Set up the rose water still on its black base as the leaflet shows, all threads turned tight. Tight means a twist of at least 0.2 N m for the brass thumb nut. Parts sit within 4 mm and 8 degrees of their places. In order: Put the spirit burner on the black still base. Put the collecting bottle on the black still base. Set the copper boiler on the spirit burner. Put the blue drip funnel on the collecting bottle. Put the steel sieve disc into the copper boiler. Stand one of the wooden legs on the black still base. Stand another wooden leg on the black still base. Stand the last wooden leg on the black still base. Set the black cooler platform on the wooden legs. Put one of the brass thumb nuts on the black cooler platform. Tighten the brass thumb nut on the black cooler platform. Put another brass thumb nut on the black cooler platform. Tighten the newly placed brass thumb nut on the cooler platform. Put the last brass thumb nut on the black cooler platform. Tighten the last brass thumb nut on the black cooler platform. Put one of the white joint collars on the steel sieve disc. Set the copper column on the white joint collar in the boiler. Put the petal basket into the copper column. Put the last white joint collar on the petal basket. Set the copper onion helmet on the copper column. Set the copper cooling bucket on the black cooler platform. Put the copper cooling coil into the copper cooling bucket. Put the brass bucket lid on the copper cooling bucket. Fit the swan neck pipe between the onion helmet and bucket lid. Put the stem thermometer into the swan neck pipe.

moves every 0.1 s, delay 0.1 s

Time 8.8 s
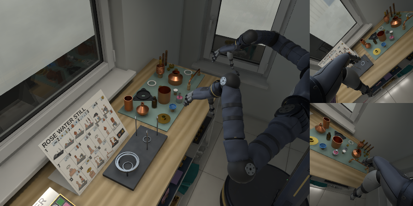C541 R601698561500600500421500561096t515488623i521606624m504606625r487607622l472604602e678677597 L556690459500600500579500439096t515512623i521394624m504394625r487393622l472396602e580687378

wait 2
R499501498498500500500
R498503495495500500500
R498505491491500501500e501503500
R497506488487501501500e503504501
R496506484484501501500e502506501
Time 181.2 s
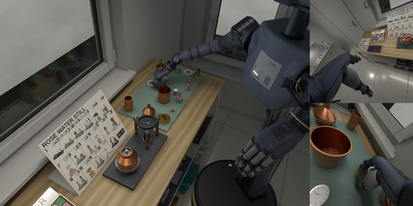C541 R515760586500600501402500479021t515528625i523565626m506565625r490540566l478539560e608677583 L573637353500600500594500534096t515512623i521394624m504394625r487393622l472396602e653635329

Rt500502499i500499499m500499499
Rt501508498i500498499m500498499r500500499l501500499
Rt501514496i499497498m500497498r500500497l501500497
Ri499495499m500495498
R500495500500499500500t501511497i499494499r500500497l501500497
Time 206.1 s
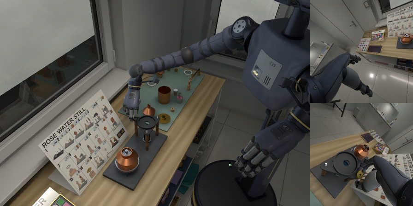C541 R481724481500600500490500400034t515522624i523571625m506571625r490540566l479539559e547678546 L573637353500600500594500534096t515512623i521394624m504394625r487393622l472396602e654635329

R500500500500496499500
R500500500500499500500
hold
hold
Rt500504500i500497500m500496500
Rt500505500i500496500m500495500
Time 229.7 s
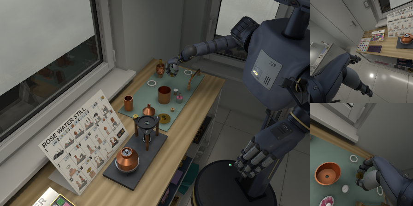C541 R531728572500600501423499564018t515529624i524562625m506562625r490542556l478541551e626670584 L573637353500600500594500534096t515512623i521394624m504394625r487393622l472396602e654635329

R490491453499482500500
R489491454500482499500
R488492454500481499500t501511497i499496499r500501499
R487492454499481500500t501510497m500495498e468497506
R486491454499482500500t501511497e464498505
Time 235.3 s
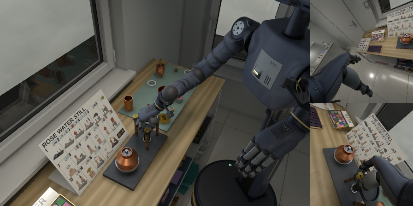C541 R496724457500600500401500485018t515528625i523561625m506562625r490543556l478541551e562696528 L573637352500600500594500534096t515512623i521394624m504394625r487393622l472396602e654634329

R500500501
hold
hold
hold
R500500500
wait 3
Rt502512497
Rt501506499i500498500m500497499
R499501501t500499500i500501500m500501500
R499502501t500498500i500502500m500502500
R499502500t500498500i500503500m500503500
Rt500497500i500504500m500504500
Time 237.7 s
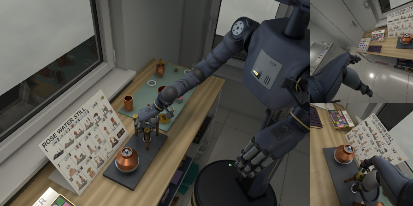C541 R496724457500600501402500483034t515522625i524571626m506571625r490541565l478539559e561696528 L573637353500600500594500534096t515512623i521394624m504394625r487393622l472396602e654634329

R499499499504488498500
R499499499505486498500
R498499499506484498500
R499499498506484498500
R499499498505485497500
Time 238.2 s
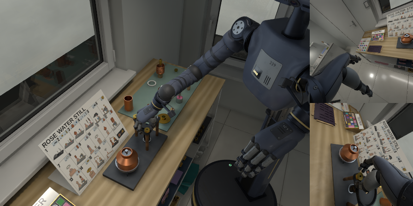C541 R496724456502599511409507459034t515522625i524571626m506571625r490540566l478539559e556692530 L573637353500600500594500534096t515512623i521394624m504394625r487393622l472396602e654634329

R499499499504488498500
R500499499503492499500
R509500495501496499500
R522501489500498499500
R518501497
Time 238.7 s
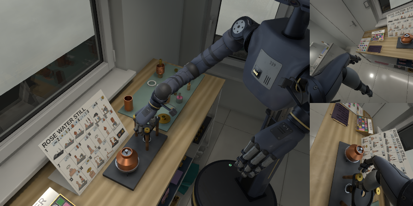C541 R498724455503599517417512445034t515522625i524571626m506571625r490540566l478539559e554691529 L573637353500600500594500534096t515512623i521394624m504394625r487393622l472396602e654634329

R500499514
R487498525
R480499528 L499499502
R485500512m499495499
R495501488i499495499
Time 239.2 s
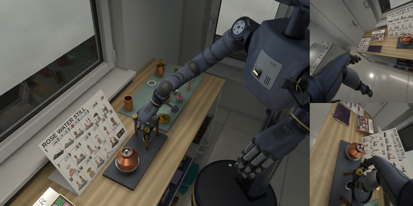C541 R496723462503599517418512445036t515522625i524574626m506572626r490540566l478539559e554689535 L573637352500600500594500534096t515512623i521394624m504394625r487393622l472396602e654634329

R509501473i500499500
R522501476m501500500
R518500494
R501499516
R487499527
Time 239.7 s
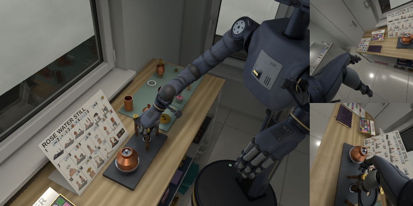C541 R501723454503599517418512445035t515522625i524572626m507572626r490540566l478539559e555691531 L573637352500600501594500534096t515512623i521394624m504394625r487393622l472396602e654634329

R479499529m498497499
R485500511m498494499
R495501486i499495499m499499500e493498487
R510501473e497502481
R522501477m501501500e504506487
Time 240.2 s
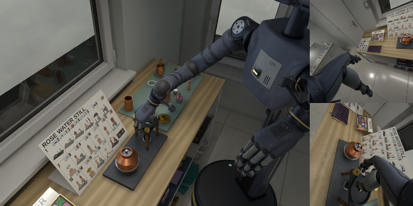C541 R496723458503599517418512445034t515522625i524571625m506571625r490540566l478539559e553690530 L573637353500600500594500534096t515512623i521394624m504394625r487393622l472396602e654634329

R518501494
R501499515
R486498527
R479499529m499496499
R485501512m499494499
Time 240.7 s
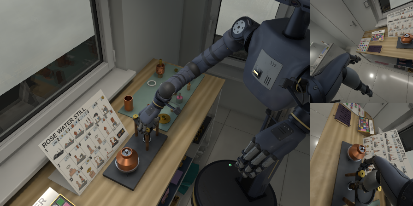C541 R498723460503599516418512444037t515522625i525575626m507574626r490540566l478539559e554689535 L573637352500600500594500534096t515512623i521394624m504394625r487393622l472396602e654634329

R496502486m499499500
R510501473
R522501477m500501500
R518500494
R501499515
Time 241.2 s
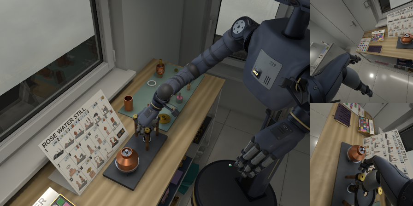C541 R501724453503599517418512445034t515522625i524571625m506571625r490540566l478539559e555691530 L573637352500600501594500534096t515512623i521394624m504394625r487393622l472396602e654634329

R486499527
R479499529m499496499
R485500512m499494499
R495501486m500499500
R510501473
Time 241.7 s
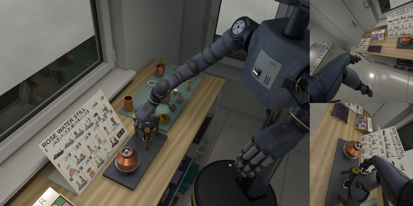C541 R495723461503599516418512445034t515522625i524571625m506571625r490540566l478539559e553690532 L572637353500600500594500534096t515512623i521394624m504394625r487393622l472396602e654634329

R523501477
R518501494
R500499515
R486499527
R479499529
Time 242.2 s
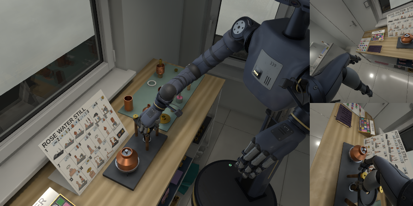C541 R500723457503599516418512444037t515522625i524571625m507576626r490540566l478539559e555691533 L573637352500600501594500534096t515512623i521394624m504394625r487393622l472396602e654634329

R485500512m499495499
R495501486m500499500
R510501473e497502481
R523501477e503505488
R518500494e505504501
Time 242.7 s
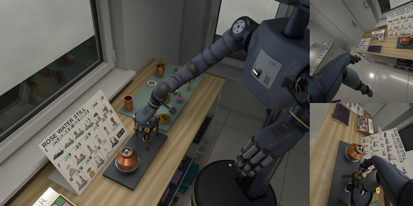C541 R498724455503599517418512445034t515522625i524571625m506571625r490540566l478539559e554691529 L573637352500600500594500534096t515512623i521394624m504394625r487393622l472396602e654634329

R501499515
R486499527
R479500529
R485500512m499495499
R496501486
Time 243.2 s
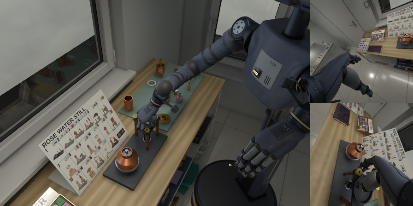C541 R495723462503599517418512445035t515522625i524573625m506572626r490540566l478539559e554689535 L572637353500600500594500534096t515512623i521394624m504394625r487393622l472396602e654634329

R510501473
R522501477m500501500
R518501495
R501499515
R486498527
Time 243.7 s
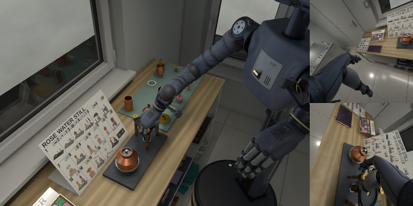C541 R502724454503599517418512445035t515522625i524571625m506573626r490540566l478539559e555691532 L573637352500600501594500534096t515512623i521394624m504394625r487393622l472396602e654634329

R479499529m499496499
R485500512m500494499
R495501486m500498500
R501501477
R501500488m500501500
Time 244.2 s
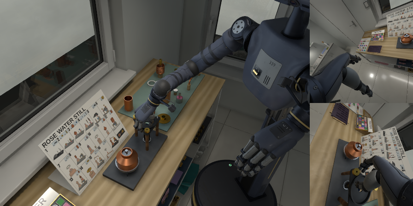C541 R495723458504599516418512445034t515522625i524571625m506571625r490540566l478539559e553690530 L573637353500600500594500534096t515512623i521394624m504394625r487393622l472396602e654634329

R500500498
hold
hold
hold
R514501493
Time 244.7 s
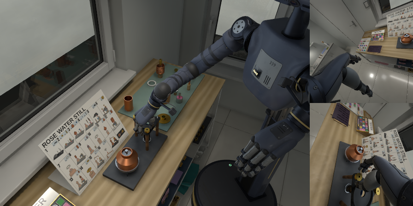C541 R495723456503599517418512445034t515522625i524571625m506572625r490540566l478539559e553690530 L573637353500600500594500534096t515512623i521394624m504394625r487393622l472396602e654634329

R525501489
R514500503
R494499521
R482499528
R480500525m499494499
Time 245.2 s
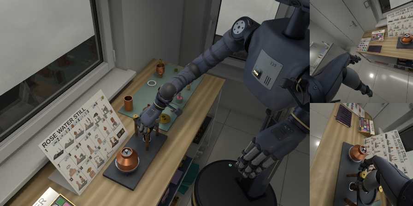C541 R499723458503599516418512444038t515522625i524573625m507577626r490540566l478539559e555690534 L573637352500600501594500534096t515512623i521394624m504394625r487393622l472396602e654634329

R488500503501501500500
R501500479
R516501473
R523501481
R512500502
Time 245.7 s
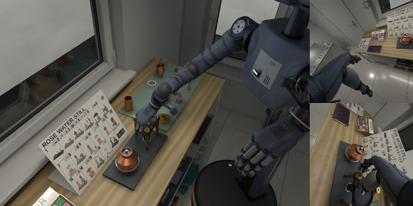C541 R500724454503598517417512445034t515522625i524571625m506571625r490540566l478539559e555691529 L573637352500600500594500534096t515512623i521394624m504394625r487393622l472396602e654634329

R494499522e499495519
R483499529
R480500525
R488501503
R501501479i499497500
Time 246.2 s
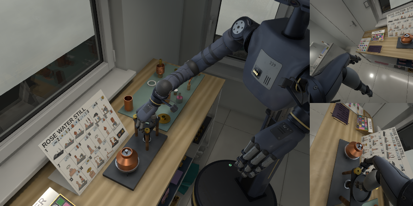C541 R495723463503598517417512445035t515522625i524572625m506571625r490540566l478539559e553689535 L572637353500600500594500534096t515512623i521394624m504394625r487393622l472396602e654635329

R515501473
R523501481
R512500503
R494498521
R483499528m500499500
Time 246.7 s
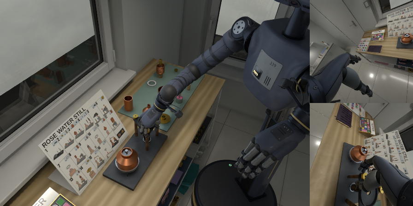C541 R501723455503599517417512445036t515522625i524571626m507575626r490540566l478539559e555691532 L573637352500600501594500534096t515512623i521394624m504394625r487393622l472396602e654635329

R481500525
R488501503m499497499
R500501479
R515501473
R524501482m500501500
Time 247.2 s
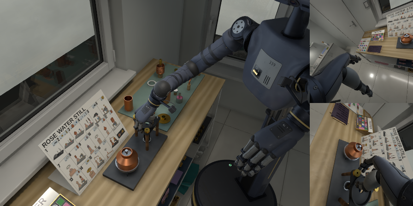C541 R496724457503599517417512445034t515522625i524571626m506571625r490540566l478539559e554690530 L573637353500600500594500534096t515512623i521394624m504394625r487393622l472396602e654634329

R512500503
R494498521
R483499528m500499500
R480500525m500494499
R488501503
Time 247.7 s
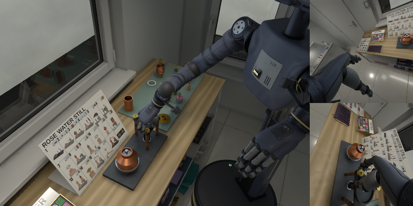C541 R497723461503599517417512445037t515522625i525576626m506573626r490540566l478539559e554690535 L573637352500600500594500534096t515512623i521394624m504394625r487393622l472396602e654635329

R500500479m500499500
R515501473
R523501482
R512500503
R494499522e499495519
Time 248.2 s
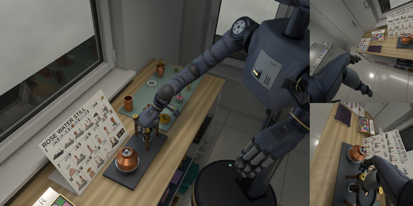C541 R502724453503598517417512445034t515522625i524571626m506571625r490540566l478539559e555692530 L573637352500600501594500534096t515512623i521394624m504394625r487393622l472396602e654635329

R483499528
R481499524
R489501503
R501501479
R515501473
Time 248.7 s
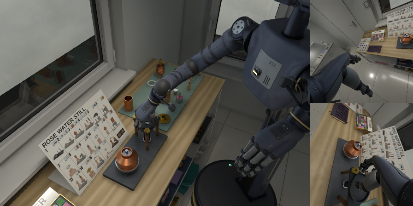C541 R495724460503599517417512445034t515522625i524571626m506571625r490540566l478539559e553689532 L572637353500600500594500534096t515512623i521394624m504394625r487393622l472396602e654635329

R523501482
R512500503
R494498521
R482499528
R480500525
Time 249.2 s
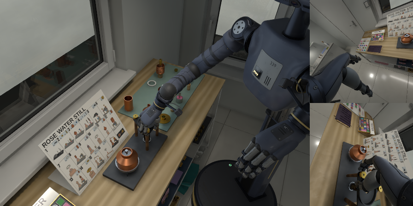C541 R499723458503599517418512445038t515522625i524573626m507576626r490540566l478539559e554690534 L573637352500600501594500534096t515512623i521394624m504394625r487393622l472396602e654635329

R488501503
R501501479
R516501473
R523501482
R512500503
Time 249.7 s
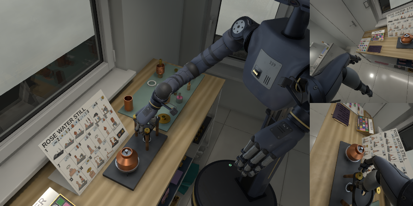C541 R500724454503598517417512445034t515522625i524571626m506571625r490540566l478539559e555691529 L573637352500600500594500534096t515512623i521394624m504394625r487393622l472396602e654635329

R494498521
R483499528
R480500525
R488501503
R500500479
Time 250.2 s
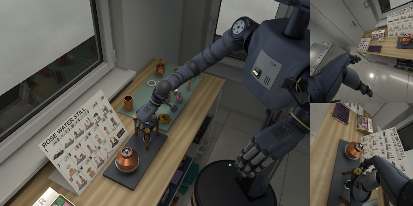C541 R495723463503598517417512445035t515522625i524572626m506571625r490540566l478539559e554689534 L572637353500600500594500534096t515512623i521394624m504394625r487393622l472396602e654635329

R516501473
R524501482
R512500503
R494499521e499495518
R483499528
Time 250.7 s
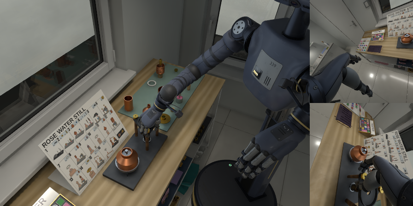C541 R502724454503599517417512445035t515522625i524571626m507572626r490540566l478539559e555692530 L573637352500600501594500534096t515512623i521394624m504394625r487393622l472396602e654635329

R480500525
R488501503m499496499
R501501479m500499500
R515500473
R523501482m500501500
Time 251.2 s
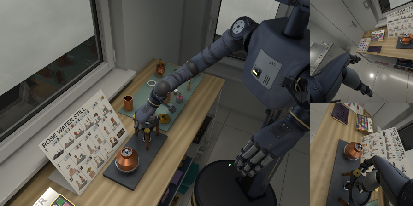C541 R497724457503599517417512445034t515522625i524571626m506571625r490540566l478539559e553690530 L573637353500600500594500534096t515512623i521394624m504394625r487393622l472396602e654635329

R512501503
R494499521
R482498528
R480499525m499494499
R488500503
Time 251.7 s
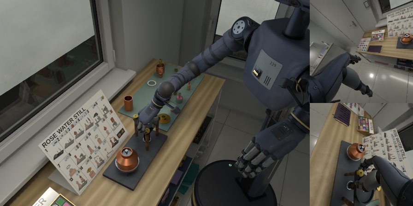C541 R497723461503599517417512445037t515522625i525576626m506573626r490540566l478539559e554689536 L573637352500600500594500534096t515512623i521394624m504394625r487393622l472396602e654635329

R499501480m500499500
R502500480
hold
hold
hold
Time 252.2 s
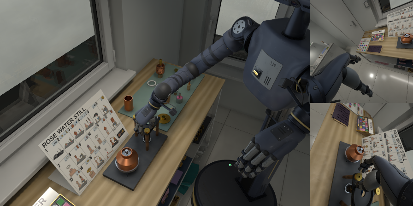C541 R496723456503598517417512445034t515522625i524571626m506571625r490540566l478539559e553690530 L573637352500600501594500534096t515512623i521394624m504394625r487393622l472396602e654635329

hold
hold
R500500500497500501500
R501501501495500501500
R502502504492500501500
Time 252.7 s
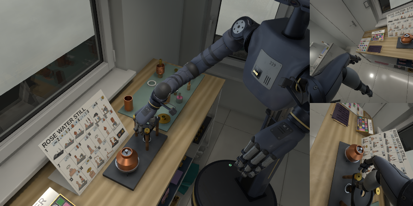C541 R496724456502599514417510445034t515522625i524571626m506571625r490540566l478539559e554690532 L573637352500600500594500534096t515512623i521394624m504394625r487393622l472396602e654635329

R502501504490500502500
R502501503491501502500
R501501502494501501500
R500501501497499500500
R500501500499498500500
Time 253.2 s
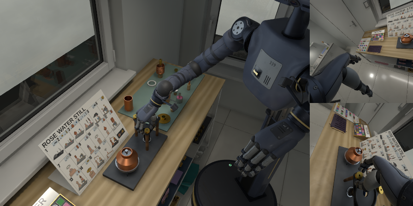C541 R496724457500600500417500445034t515522625i524571626m506571625r490540566l478539559e559692538 L573637353500600500594500534096t515512623i521394624m504394625r487393622l472396602e654635329

hold
hold
hold
Rt500506500i500494500m500495500
hold
Rt500506500i500494500m500495500
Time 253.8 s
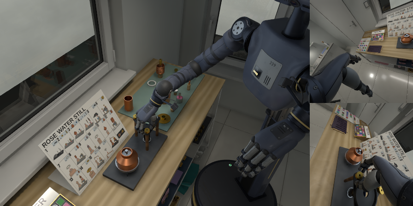C541 R496725457500600500418500443031t515523625i524570626m506570625r490540566l478539559e559692538 L573637353500600500594500534096t515512623i521394624m504394625r487393622l472396602e654635329

Rt500506500i500494500m500495500
Rt500501500i500494500m500495500
Ri500499500m500495500
Rm500495500
Rt500503499i500497499m500499500
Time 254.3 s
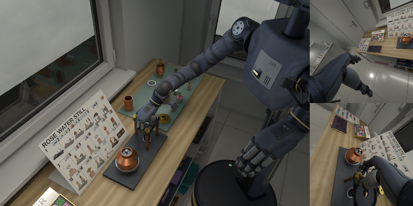C541 R496724457500600500418500443019t515528625i524563626m506561626r490540566l478539559e559692538 L573637353500600500594500534096t515512623i521394624m504394625r487393622l472396602e654635329

Rt502516495i499490497m500495497r500500499l500500499
Rt503526491i498485495m500490494r500500497l501500497
Rt503527490i497485495m500489494
Rt503526491r500500497l501501497
Ri497485495r500500497
Rl500500498
Rr500500497l500500498
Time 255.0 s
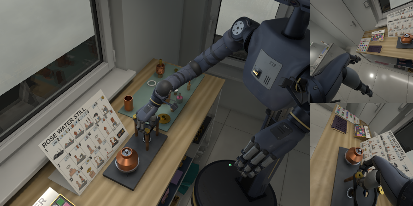C541 R496725457500600500418500443016t514530624i524562626m507560625r490540561l479540555e559692538 L573637353500600500594500534096t515512623i521394624m504394625r487393622l472396602e654635329

hold
R501499500500503500500r500501497l500501498
R501499500500508500500
R500499499500514500500
R500499499500518500500t505525491r500501499l500501499
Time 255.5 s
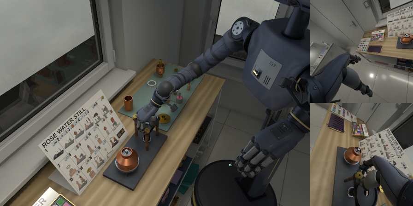C541 R496725457500600500411500454016t513530624i524561626m507560625r490541557l479541552e560694536 L573637353500600500594500534096t515512623i521394624m504394625r487393622l472396602e654635329

R500499500500520500500t507527490m499488495
R500499500500521500500t507530488i497483494m498486494r499501499l500501499
R500499500500521501500t508534486i497482493m498485493r499501499
R500499499501521501500t508535484i496481492m499484492r500501499e502504481
R500499499501522500500r500501499
